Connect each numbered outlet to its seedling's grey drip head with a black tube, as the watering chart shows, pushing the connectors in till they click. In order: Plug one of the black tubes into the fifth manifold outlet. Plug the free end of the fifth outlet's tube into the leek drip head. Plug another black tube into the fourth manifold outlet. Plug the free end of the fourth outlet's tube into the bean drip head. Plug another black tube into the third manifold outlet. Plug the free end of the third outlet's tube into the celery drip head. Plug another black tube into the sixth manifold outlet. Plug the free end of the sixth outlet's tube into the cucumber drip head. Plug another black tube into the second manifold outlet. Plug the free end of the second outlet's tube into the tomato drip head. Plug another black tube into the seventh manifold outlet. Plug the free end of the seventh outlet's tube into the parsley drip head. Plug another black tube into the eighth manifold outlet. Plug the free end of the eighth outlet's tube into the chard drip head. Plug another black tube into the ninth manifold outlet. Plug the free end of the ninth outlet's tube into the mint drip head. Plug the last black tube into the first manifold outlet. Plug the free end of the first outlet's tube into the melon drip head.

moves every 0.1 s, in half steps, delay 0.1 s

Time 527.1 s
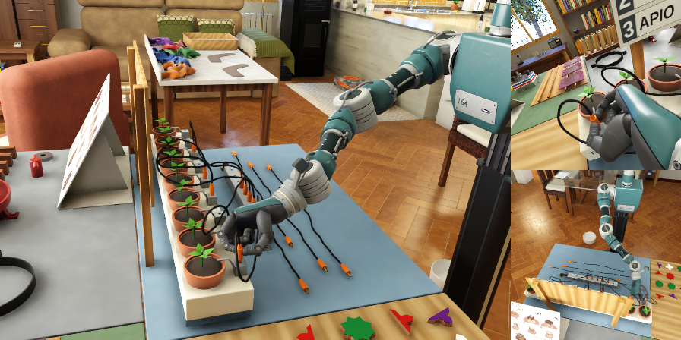C525 R501622420479555419403498524001t518535607i519557608m506545563r490543555l478542550e573580525

Rt501515492i503487492
Rt501517491i503485491
Rt502519488i504483488
R503508500t502521487i504481487
R503512500
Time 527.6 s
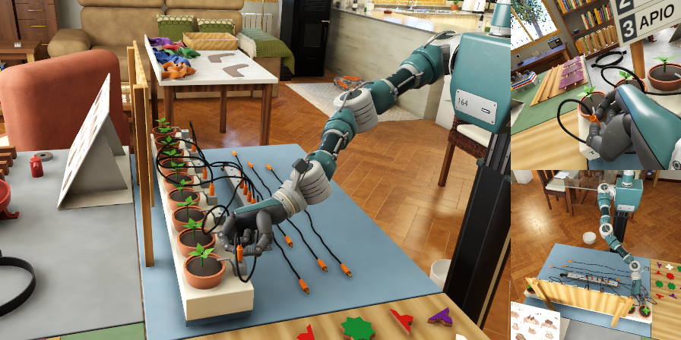C525 R501623420479555419403498524001t518535607i519557608m506545563r490543555l478542550e573580525

R504516502500502500500
R506516501500504500500
R504518499500512500500
R506520498500518500500
R507520499500522500500
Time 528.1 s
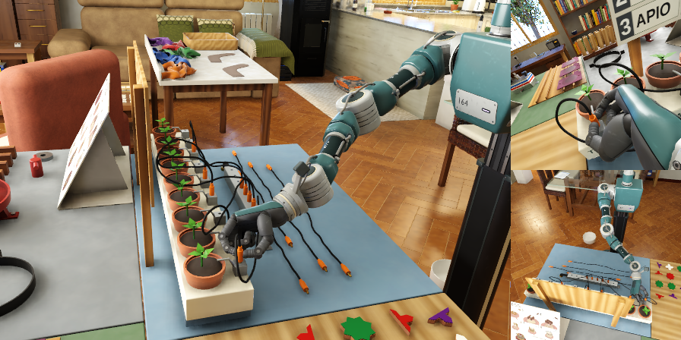C525 R502624420474554420404498529001t520535607i519557608m506545563r490543555l478542550e576582522

R507520499502524499500
R504520499502522499500
R504514499502518499500
R504514499502512499500
hold
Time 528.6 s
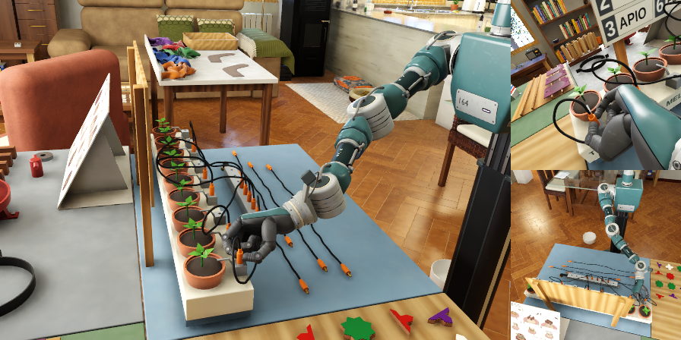C525 R502625420461554426411498546001t520535606i519557608m506545563r490543555l478542550e581581514

hold
R503506500t499516491i502485491
R503498503500500500500t500506497i501494497
R501496502t500499500i500501500
R504494505
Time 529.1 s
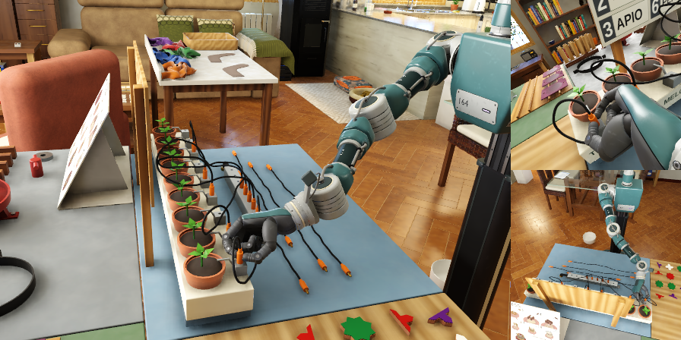C525 R501625420460555426411498546001t520535607i520557608m506545563r490543555l478542550e581582515

R512482518t500498500i499503500e474502537
R522468536503500500500t500497501i499503500e458504568
R524438545510496500500t499494501i499506500m500499503r500499502l500499501e449488576
R524410542519492498500t498496500m500499507r500496504l501498505e449466568
R521398547529490497500t498498499m500498507r500499505l500499504e452450561
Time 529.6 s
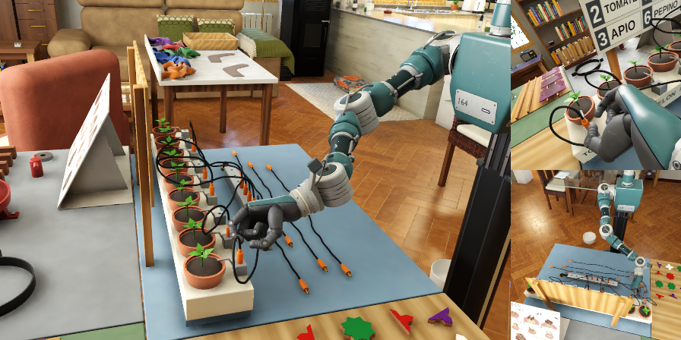C525 R505616428461558429411496545008t520530607i518563608m506544564r490543557l478541551e570579531

R521408557534488498500m500500506r500499503l501498504e456446560
R518434578536486496500m500500505r500501504l501499504e460456571
R516460595535486495500r500500504l501499504e466464585
R514484608533488496500i499500499e473472590
R512494609532488497500r500500502e481476593
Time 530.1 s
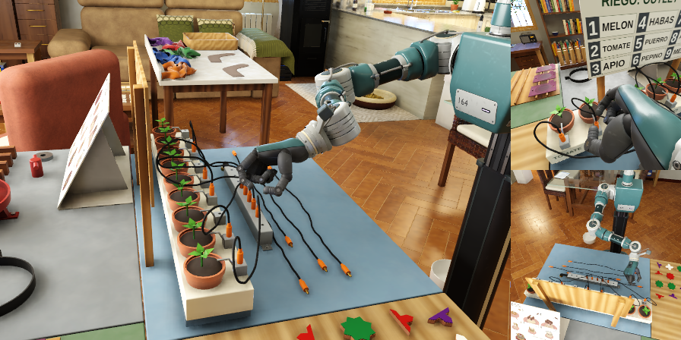C525 R510599449470578445406486533009t518529606i518564608m506543573r490541564l479539558e560569552

R515502609530488496500l500500501e487476588
R515502609530490496500m500500501r500499501
R514504608532490497500r500499501
R514504608533490496500r500499501
R514502608532490495500e507470585
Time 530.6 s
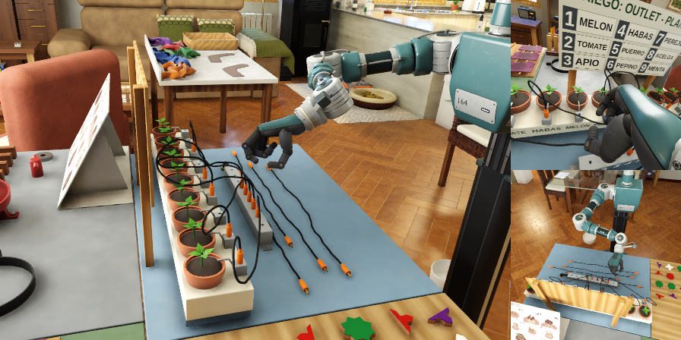C525 R513601479475591466404481519009t518529606i518565607m506543574r490540565l479539559e558563576

R514504608530488496500
R514506608530488496500
R515510607530490496500
R514516605532490497500e527482576
R513524604532490497500e529482570
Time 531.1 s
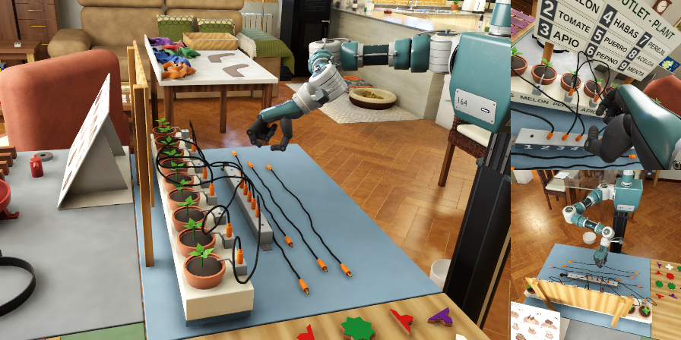C525 R516603509481598490402481504009t518529606i518565607m506543574r490540566l479539559e564558598

R513530601530490496500e532486567
R515538599530490496500
R515544599532490497500
R513548598532490497500
R512548596530490496500
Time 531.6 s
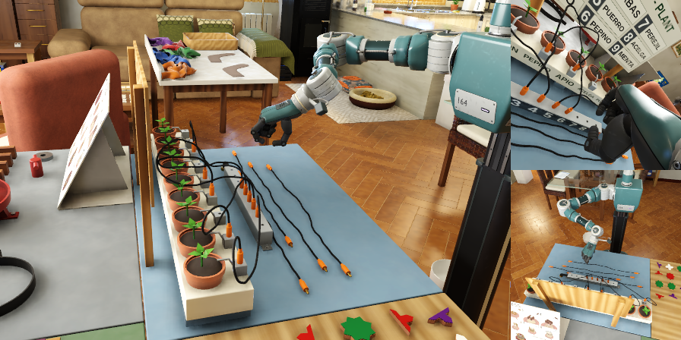C525 R518613538483597516402484489009t518529606i518565607m506543574r490540566l479539559e573556614

R512548596530490496500e539496551
R514550595529490497500e538498543
R514548595530490499500e539500541
R514552595532490497500e537498539
R512552594530490496500
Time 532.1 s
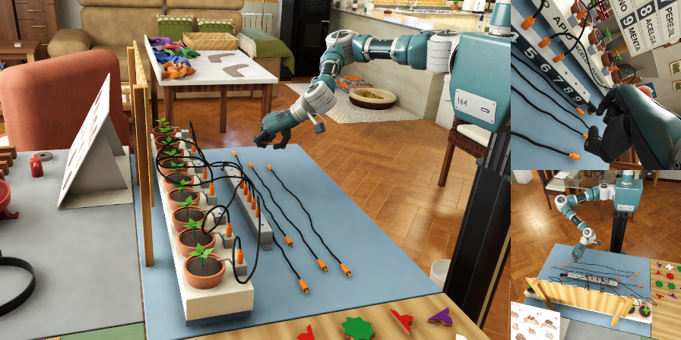C525 R521626565482590541403491477009t518529606i518565607m506543574r490540566l479539559e583556626

R510560585529490497500
R510566572527490498500
R509562542520492499500
R504552515513496500500
R502532499
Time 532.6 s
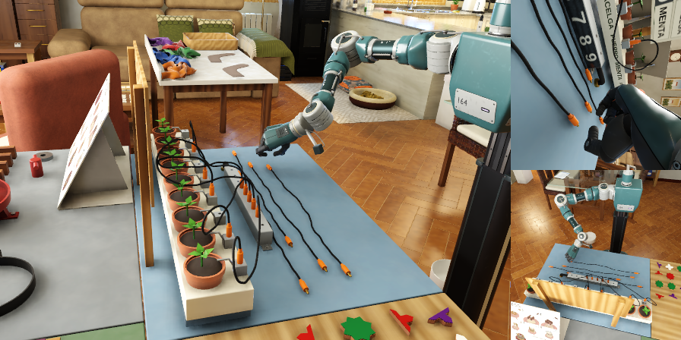C525 R523642583480579558405500468009t518529606i518565607m506543574r490540566l479539559e585560627

hold
R503500497500500500500
hold
hold
R502498499
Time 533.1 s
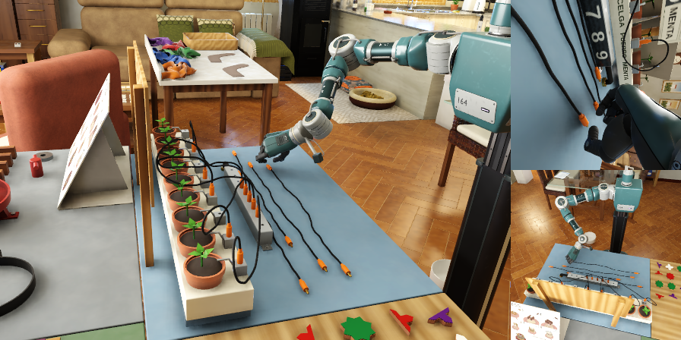C525 R523645583480578559405501467009t518529606i518565607m506543574r490540566l479539559e585561627

R502496499
R500496497
hold
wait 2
R502510499
R503520500500498500500
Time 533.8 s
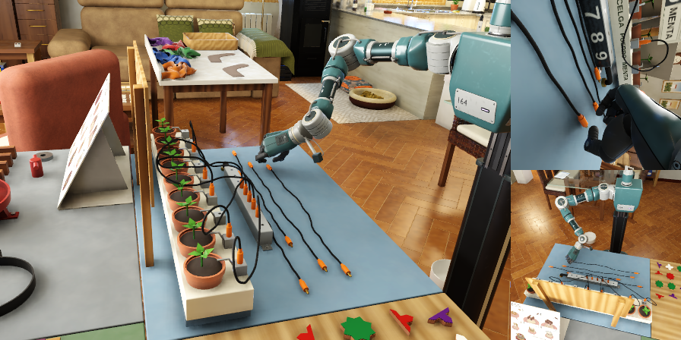C525 R522645583480578559405500467009t518529606i518565607m506543574r490540566l479539559e584561626

R504526499
R503524497
R502522499
R502516499
hold
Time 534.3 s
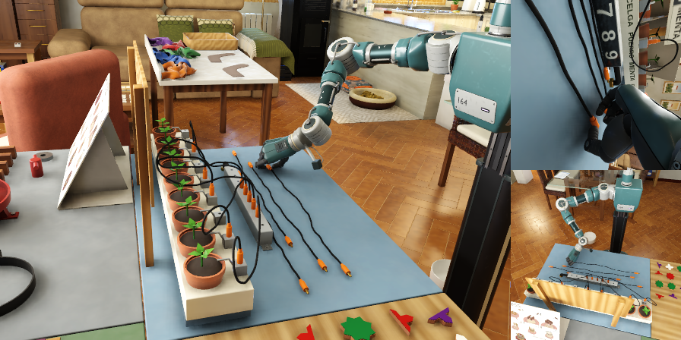C525 R522651583479578559406501467009t517529606i518564607m506543574r490540566l479539559e583564625

Ri500500501
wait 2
Rt500504501i500496501
hold
Rt500504500i500495500
R506506501t501503500i501495500
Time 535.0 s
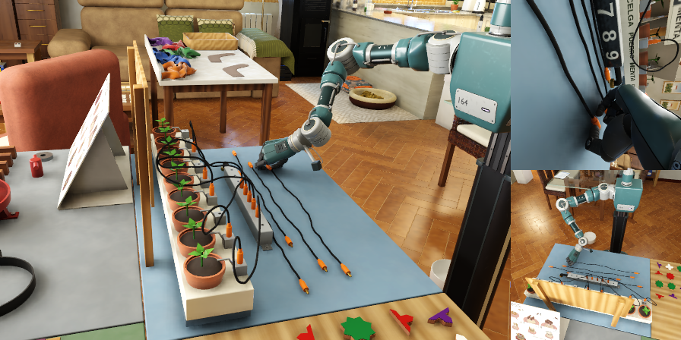C525 R522651583479578559406500467005t517533607i518562608m507543574r490540566l479539559e583564625

Ri501495500
Ri501495500
Rt500502500i500495500
Rt500501499i500497499
Rt502509495i502491495m500500497r500501498l500501498
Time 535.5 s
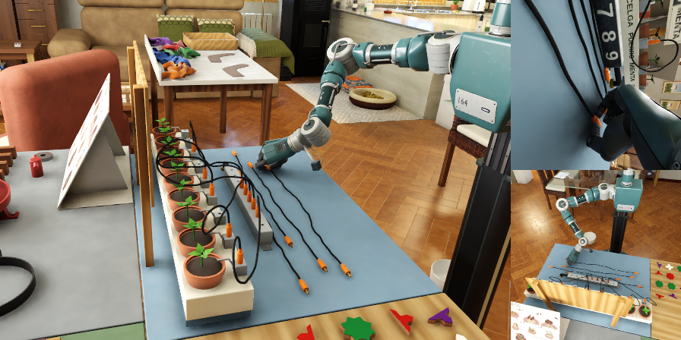C525 R522651583479578559406500467001t517535607i518559608m507543574r490540566l479539559e583564625

Rt502515490i503485490r500500497l501500497
R506492501497502500500t503517489i504483489m500500497r500500497l501500497
R506466498487506500500t502518489i503482489m500500497r500500497l501501497e511476517
R498446491477510503500t502516491i503483490m500500497r500500497l501500498
R493444482470512504500t501512493i502487493m500500497r500500497l500500498
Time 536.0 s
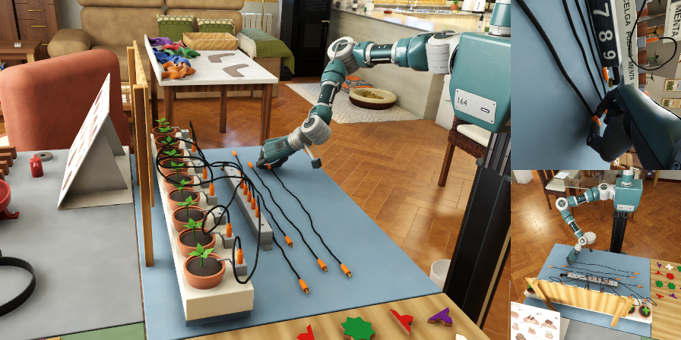C525 R522647582481582554405498470000t518536606i519558608m507543570r490540562l479540556e585560627

R489452478467512504500t501508495i502491495m500500497r500500497l500500498
R487454475464514504500m500500497l500500498
R486456473464514504500t501507496i498492495m500500497r500501497l500501498
R486458473464514504500m500500497l500501498
R486460473464516504500
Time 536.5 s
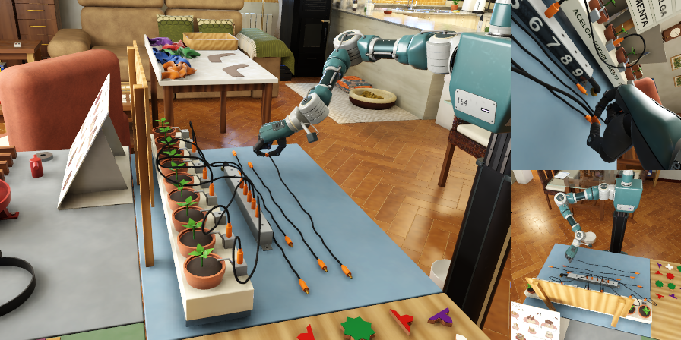C525 R519635575483594528402487484000t517535606i519557608m507543565r491541558l479540552e590557631

R486464470463516505500m500501498r499501499l500501499
R485470469463514505500
R483476467464514504500
R481480464464514504500m500501500r500502499l500501500
R480484460464514504500
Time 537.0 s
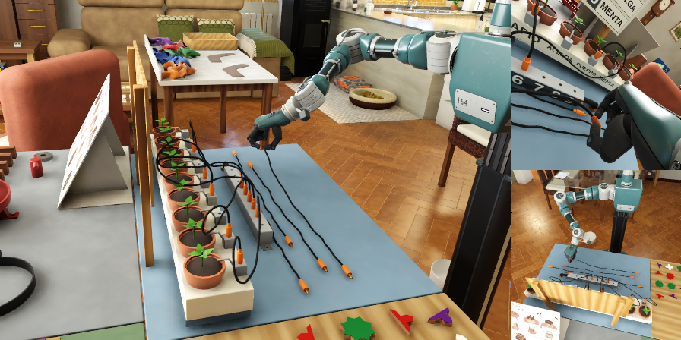C525 R514628566482598498402482503001t517535606i518557608m507544563r490542556l478541551e590556632

R480490460465514505500
R478496458465514505500
R477498457463514505500e484512484
R476500455463514505500e483514483
R476498455464514506500e482518481
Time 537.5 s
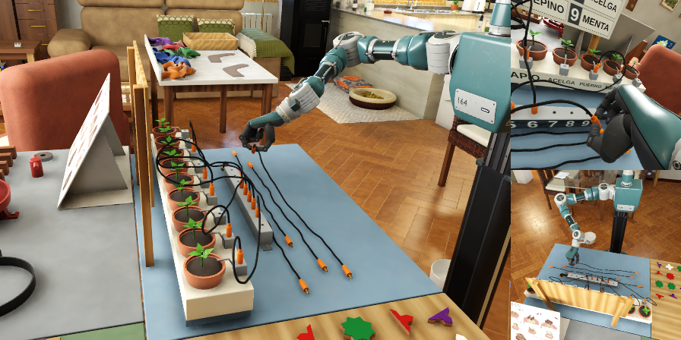C525 R507626554477592468404484522001t517535606i518557608m507545563r490543556l478542551e586559628

R477500454464514504500
R479502455464514504500
R479504455464514504500
R480510460465516505500
R482518463465514505500
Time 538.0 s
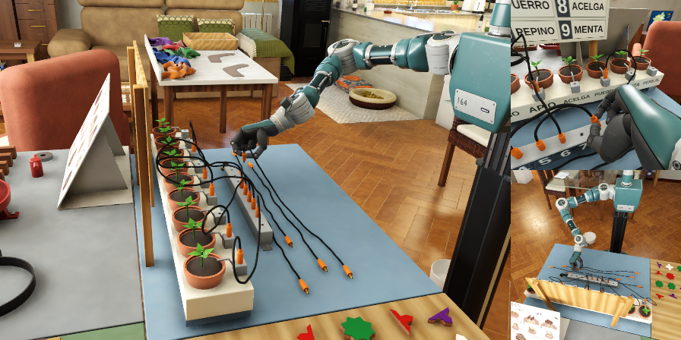C525 R500626541468576444409491539001t517535606i518557608m507545563r490543556l478542551e582567623

R490530472470512504500t502510495i502491494
R497540487478510502500
R500536497487506503500t502509496i502492495
R503518500494502502500
Rt501509496
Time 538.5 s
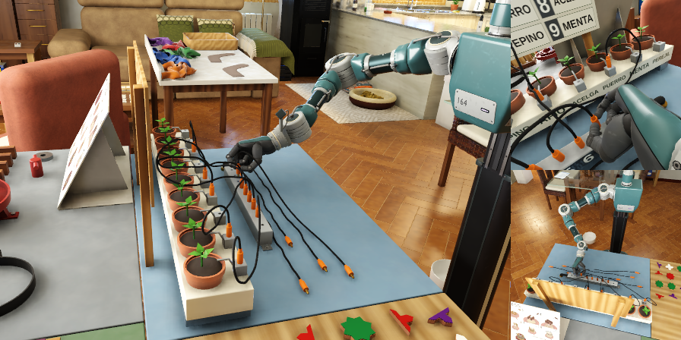C525 R497634536461562432412498548001t518535606i519557608m507545563r490543556l478542551e583576619

hold
hold
hold
hold
hold
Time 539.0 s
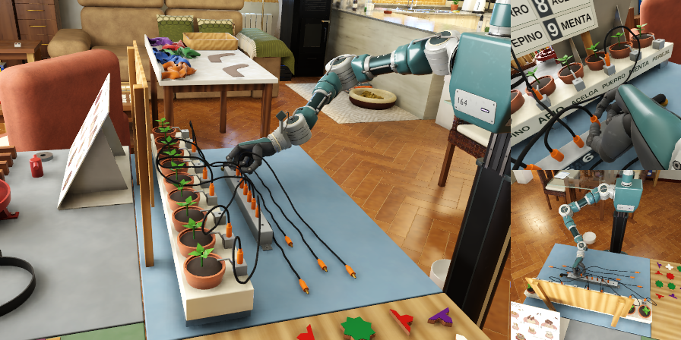C525 R498634536461562432412498548001t518535606i519557608m507545563r490543556l478542551e583576619

hold
hold
R502504499499500498500
R502510496497500497500
R503512497497500497500
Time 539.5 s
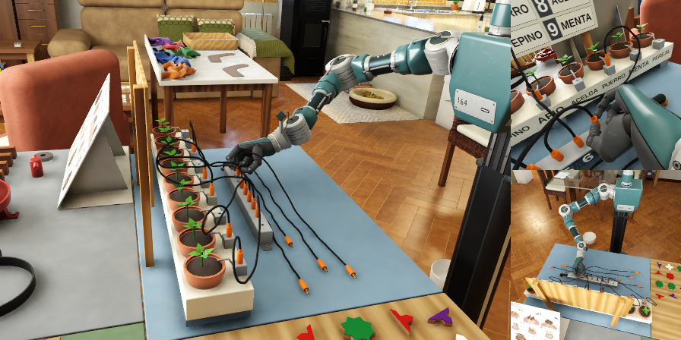C525 R497635536462562432412499548001t518535606i519557608m507545563r490543556l478542551e583576619

R503512497
R503510500
R503508500
hold
Rt501511494i501490494
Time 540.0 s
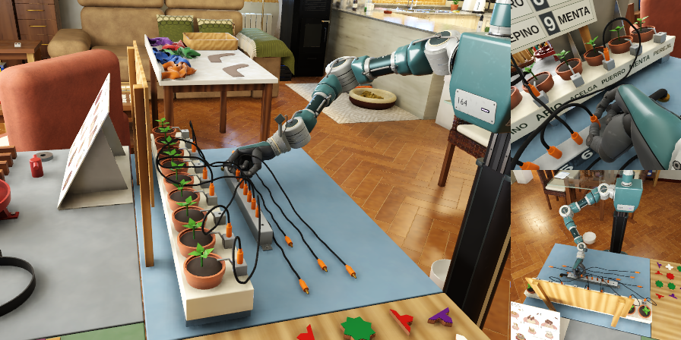C525 R498638536462562431412500548001t519535606i519557607m507545563r490543556l478542551e583578618

Rt501513493i502489493
Rt501515492i502487492
Rt500516490i501485490
Rt501519489i498485490
Ri501484488
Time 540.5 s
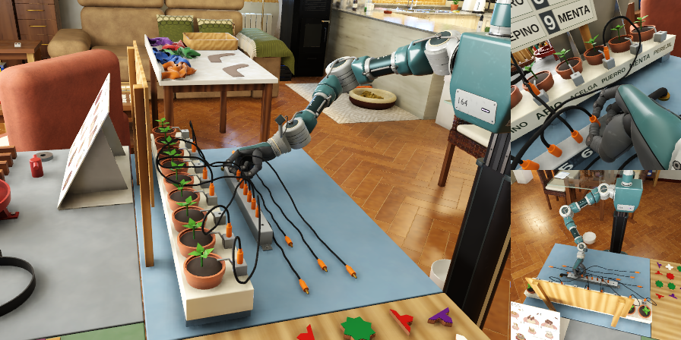C525 R498638535462562431412501548001t518535606i521557607m507545563r490543556l478542551e583578618

Rt503520488
R504498502t503520487
R506492501
R504486499
R504486499
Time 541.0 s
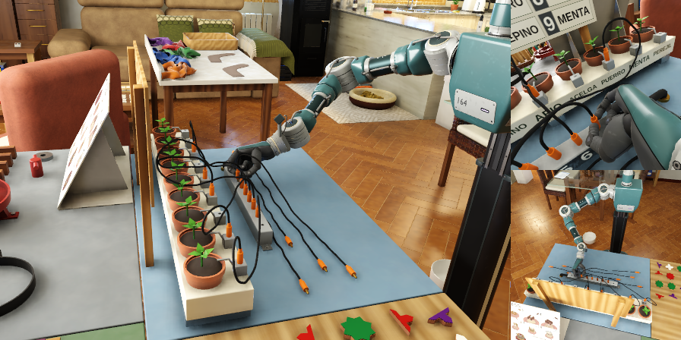C525 R497637536462562431412500548001t519534607i519556607m507545563r490543556l478542551e583577619

R503490497t501517489i503487492m500500499
R503494497t500513492i502491495r500500499l500500499
Rt499510494i501494497
hold
hold
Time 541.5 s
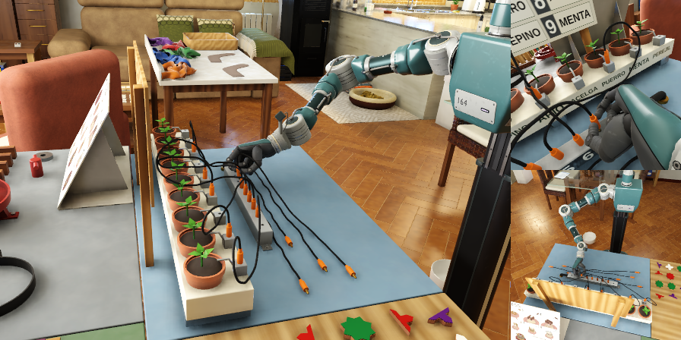C525 R498635536462562431412501548001t519534607i519557607m507545562r490543555l478542550e583576619

hold
hold
hold
hold
hold
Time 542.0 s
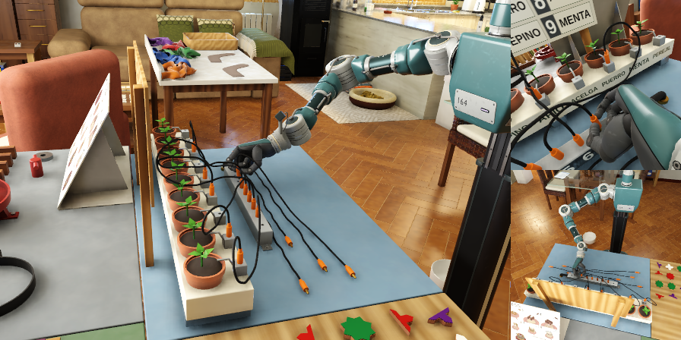C525 R498635536462562431412500548001t518535606i518557607m507545562r490543555l478542550e583576619

hold
hold
R502500499499500506500
R500502497500500510500
R501506494502500512500
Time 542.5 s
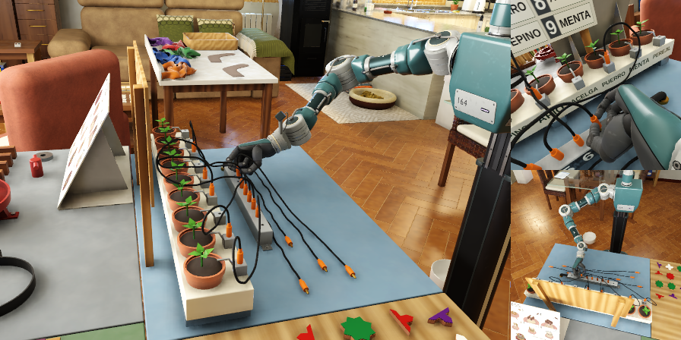C525 R497635536461561431412498548001t518535606i518557607m507545562r490543555l478542550e583578619

R501506494502500512500
R502508499e510522497
R503506500e512520498
R504506502e510516500
R504506505t500510495i501492496r500500501l501500501e508512501
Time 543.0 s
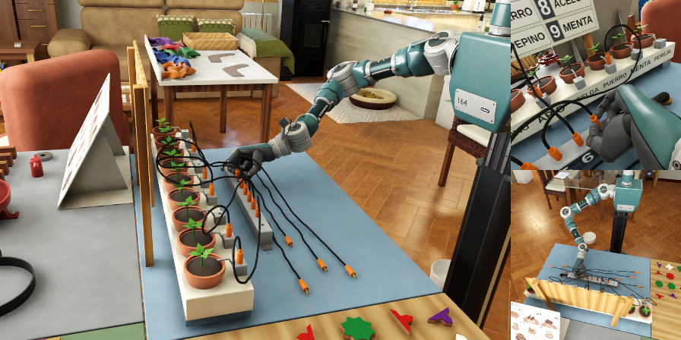C525 R497637535457559432413493548001t518535606i518557607m507545562r490543555l478542550e585583618

Rt500511494i502491495
Rt500513493i502489494m500500501
Rt501515491i503487493
Rt501517490i503485492
R503502500t501519488i504484490
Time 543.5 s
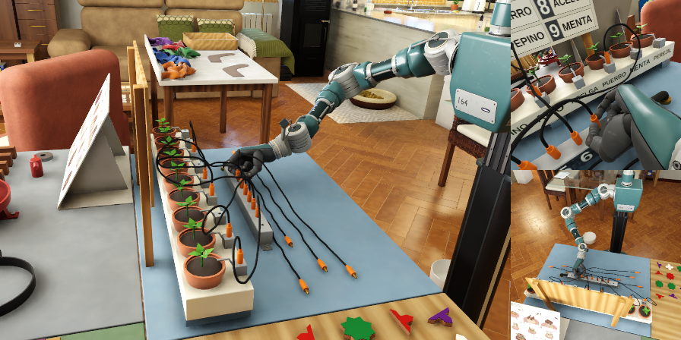C525 R497638536457559431413493548001t519535606i518557607m507545563r490543556l478542551e586583618

Rt501521487i504482489
hold
R503504500
R504508499t501521486
R506512498
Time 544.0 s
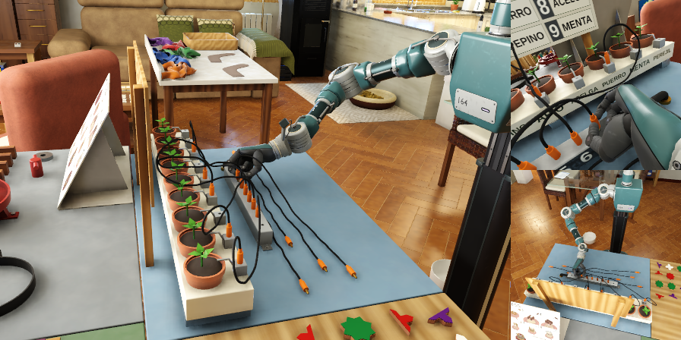C525 R497638536457559432413493548001t519535607i519557608m507545563r490543556l478542551e586584618

R507516496e510520497
R510516497500504500500e512524495
R510518497500512500500e508524491
R511520494500518500500
R511522494500522497500
